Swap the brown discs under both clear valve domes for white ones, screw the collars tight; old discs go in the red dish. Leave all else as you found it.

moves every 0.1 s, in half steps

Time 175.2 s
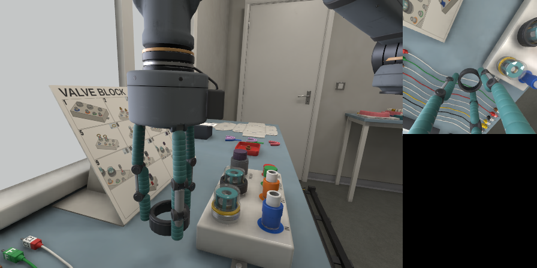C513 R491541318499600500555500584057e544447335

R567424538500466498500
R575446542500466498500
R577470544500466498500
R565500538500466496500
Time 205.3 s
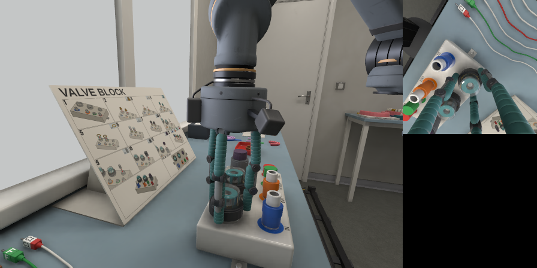C513 R512547330500600500454500411057e553434344

R500500500500530500500
R500500500500514500500
hold
hold
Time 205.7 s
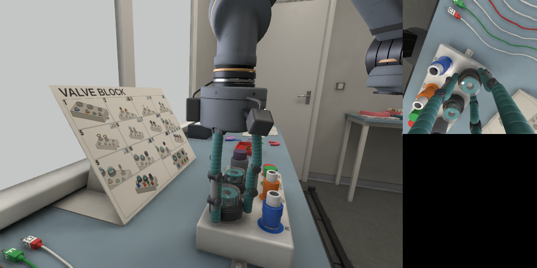C513 R512547330500600500444500417057e553433343

R500500500500490500500
R500500500500478500500
R500500500500480500500
hold
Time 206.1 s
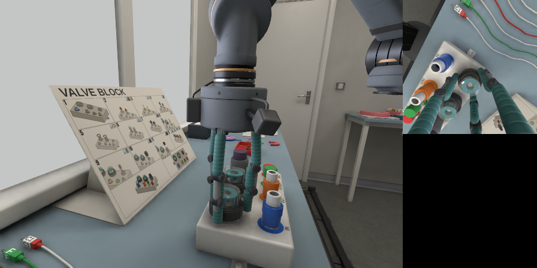C513 R512547330500600500453500412057e553433344

hold
R500500500500500500510
R500500500500500500509
hold
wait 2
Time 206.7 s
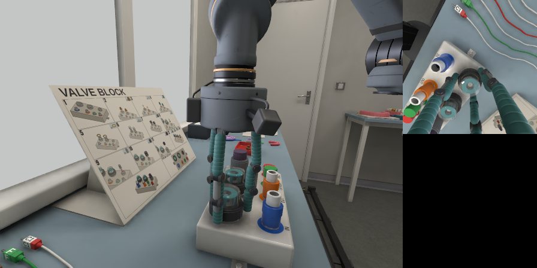C513 R512547330500600500453500412061e553434344

hold
R500498500
R500490500500494500500
R500482500500488500500
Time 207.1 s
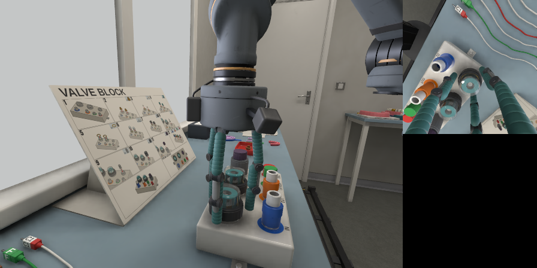C513 R512546330500600500454500411066e553433344

R500480500500484500500
R500480500500486500500
R500488498500492500500
R500496498
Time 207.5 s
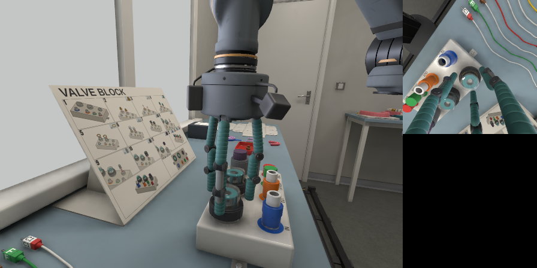C513 R512542330499600500463500407066e555431344

hold
hold
R500500500500500498467
hold
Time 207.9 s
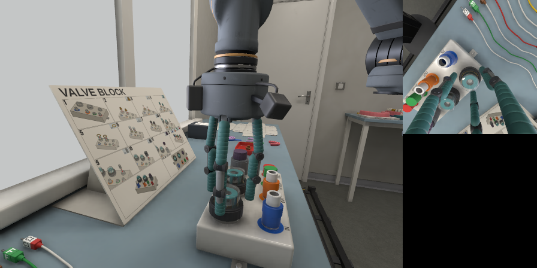C513 R512542330500600500463500407066e555431344

hold
hold
hold
hold
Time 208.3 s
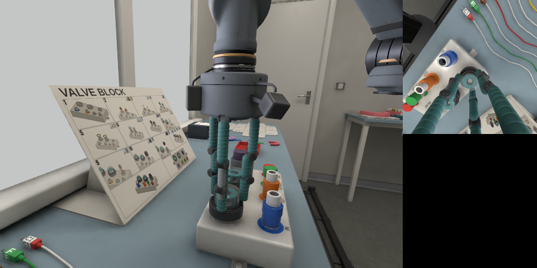C513 R512542330500600500463500407044e555431344

R500496500
R500492500500506500500
R500492500500530500500
R500492500500558502500
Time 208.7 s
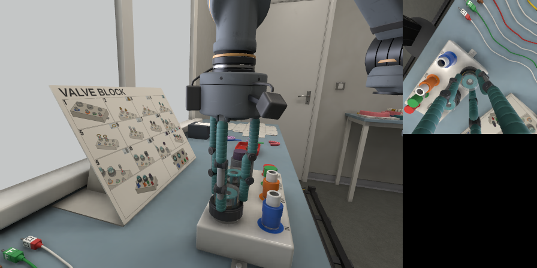C513 R512542330500600500455500411043e555431344

R500492500500570502500
R500492500500572500500
R500492500502572500500e504498502
R500492500502570500500
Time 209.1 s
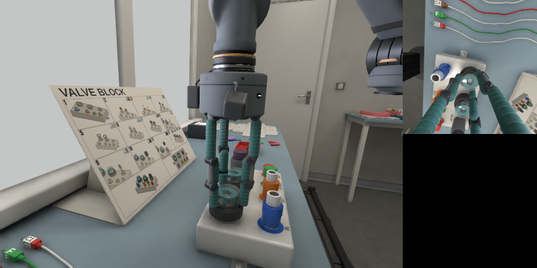C513 R512542330500600500417500444043e555431344

R500492500502548500500
hold
hold
hold
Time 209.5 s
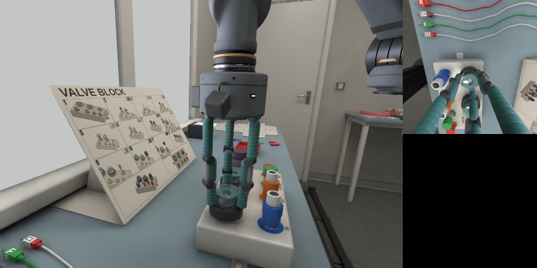C513 R512542330500600500409500460043e555431344

R500496500
R500500500500506500500
R500500500500500500500
R500502500500494500500
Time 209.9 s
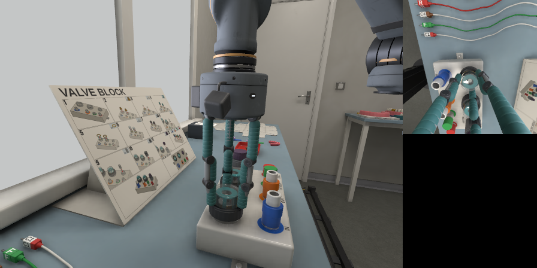C513 R512542330500600500408500460043e555431344

R500502500500482500500
R500502500500470500500
R500502500500460500500
R500500500500454500500
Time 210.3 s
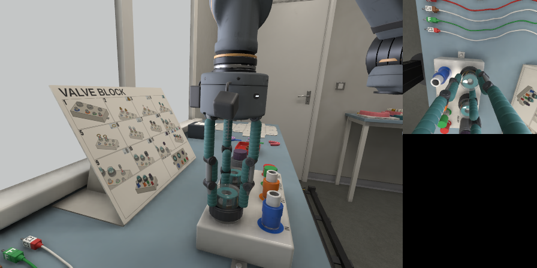C513 R512542330500600500415500448043e555431344

R500500498500452500500
R500500498500452500500
R500500498498454500500
R500502498498454500500
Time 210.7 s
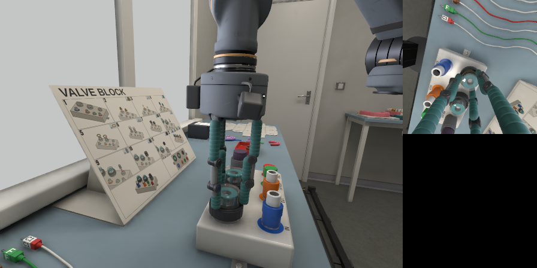C513 R512542330500600500435500424043e555431344

R500502498500456500500
R500502498498458498500
R500502500498460500500
R500502498500462500500
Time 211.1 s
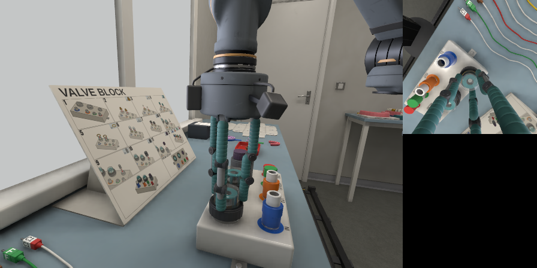C513 R512542330500600500462500407043e555431345

R500502498500476500500
hold
hold
R500502498498500498525
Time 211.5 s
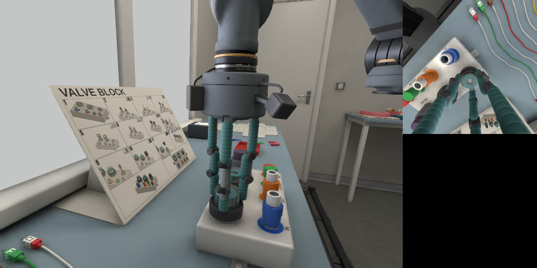C513 R512542330499600500472500404043e555432345

hold
hold
R500500502500500500500
hold
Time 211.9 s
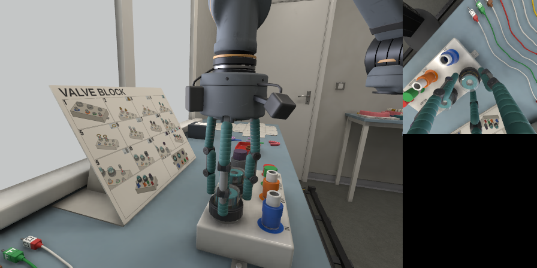C513 R512542329500600500473500404064e555432345

hold
R500502500
R500508500
R500516500
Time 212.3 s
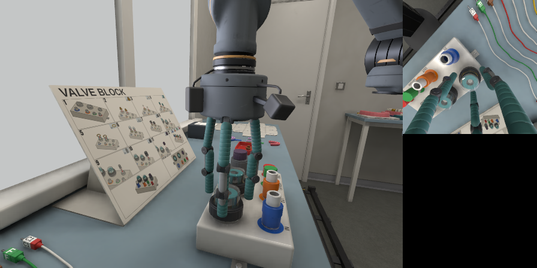C513 R512543330500600500473500404068e555432345

R500520500
R500520500
R500512500
hold
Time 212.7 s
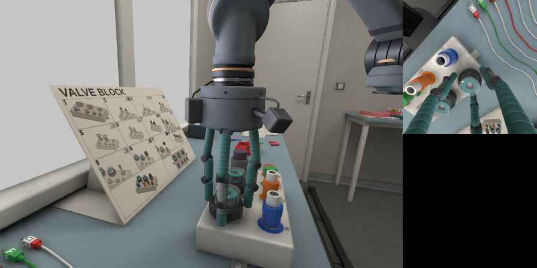C513 R512547330500600500472500404068e553434344

hold
R500500500500500500480
hold
hold
hold
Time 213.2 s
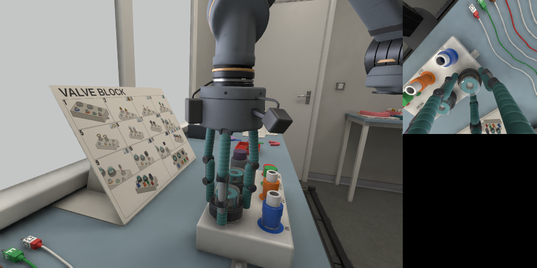C513 R512547330500600500472500404059e553434344

hold
R500500500500496502500
R500500500500466502500
R500500500500434500500
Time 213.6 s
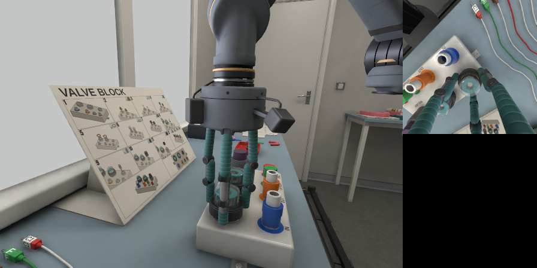C513 R512547330500600500482500402057e553434344

R500500500500418500500
R500500500498422500500
R500500500498450500500
hold
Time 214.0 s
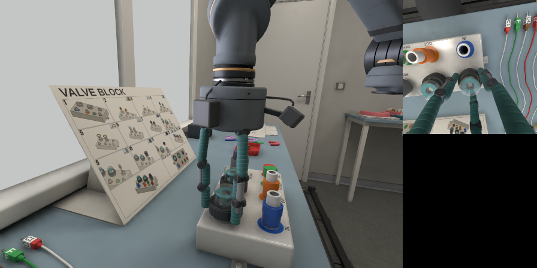C513 R512547330500600500532500405057e553434345

hold
hold
R500500500500532500500
R500500500500566500500
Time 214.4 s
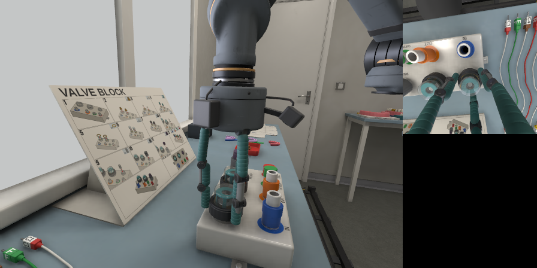C513 R512547330500600500525500403057e553434344

R500500500500582500500
R500500500500582500500
R500500500500582500500
R500500500502578500500
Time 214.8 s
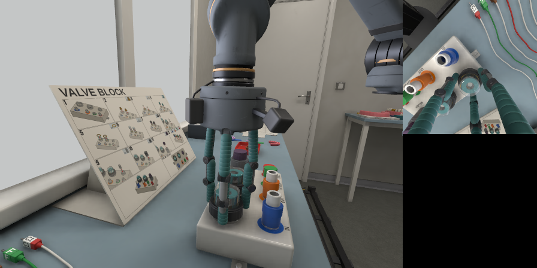C513 R512547330500600500467500405057e553434344

R500500500502552500500
hold
hold
hold
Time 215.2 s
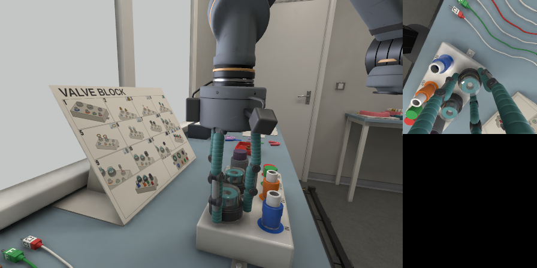C513 R512547330500600500449500414057e553434344

R500500500500492500500
R500500500500480500500
R500500500500478500500
hold
